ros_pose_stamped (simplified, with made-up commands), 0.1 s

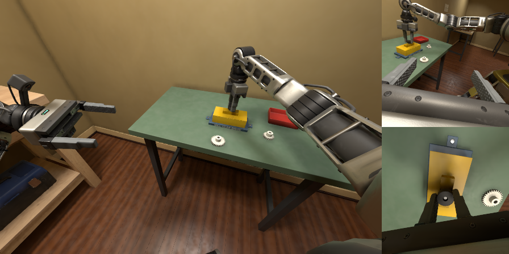R 583 -353 90, 0 0 -100, -98 22 0, 30. L 430 110 214, -21 -97 -15, -97 22 -5, 110. Camera 122 -24 425, 73 -21 -65, -28 -96 0
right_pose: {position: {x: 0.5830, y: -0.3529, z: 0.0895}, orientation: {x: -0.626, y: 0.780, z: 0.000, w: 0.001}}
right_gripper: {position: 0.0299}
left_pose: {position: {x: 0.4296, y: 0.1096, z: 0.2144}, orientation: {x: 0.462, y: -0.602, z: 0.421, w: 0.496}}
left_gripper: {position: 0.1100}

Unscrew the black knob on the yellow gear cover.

right_pose: {position: {x: 0.5829, y: -0.3528, z: 0.0915}, orientation: {x: -0.796, y: 0.605, z: 0.000, w: 0.001}}
right_gripper: {position: 0.0200}
left_pose: {position: {x: 0.4293, y: 0.1096, z: 0.2146}, orientation: {x: 0.462, y: -0.603, z: 0.421, w: 0.496}}
